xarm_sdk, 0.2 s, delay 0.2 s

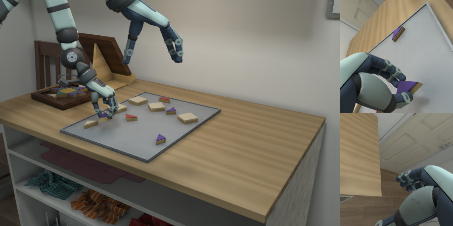R 480 -253 337, 0 0 -100, 100 0 0, 81, tips 13 -10 103, 18 89 104, 3 90 105, -11 90 102. L 420 139 67, 1 -1 -100, -90 44 -1, 17, tips 13 -25 104, 20 -54 105, 5 -55 105, -8 -34 51. Base. Camera 318 -913 499, 27 88 -38, 96 -29 0
right.set_servo_cartesian([480.0, -252.9, 336.8, -179.9, -0.2, 90.0])
right.set_gripper_position(850)
right.move_thumb(12.5, -10.3, 103.3)
right.move_index(17.8, 89.0, 104.3)
right.move_middle(3.3, 89.6, 105.3)
right.move_ring(-10.6, 89.9, 102.2)
left.set_servo_cartesian([420.4, 139.1, 66.8, -179.5, -0.1, -116.3])
left.set_gripper_position(184)
left.move_thumb(12.6, -24.6, 104.1)
left.move_index(19.7, -54.3, 104.9)
left.move_middle(5.0, -54.9, 105.2)
left.move_ring(-8.2, -33.9, 50.6)
base.move(0.0, 0.0, 0.0)

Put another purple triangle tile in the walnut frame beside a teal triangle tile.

right.set_servo_cartesian([480.1, -250.7, 337.2, -179.9, -0.1, 90.0])
left.set_servo_cartesian([410.5, 242.4, 74.4, -178.1, 0.0, -122.6])
left.set_gripper_position(27)
left.move_thumb(12.8, -29.1, 102.7)
left.move_index(19.2, -51.7, 104.3)
left.move_middle(5.0, -52.1, 104.3)
left.move_ring(-8.2, -34.9, 49.7)
base.move(0.1, -0.1, 0.0)
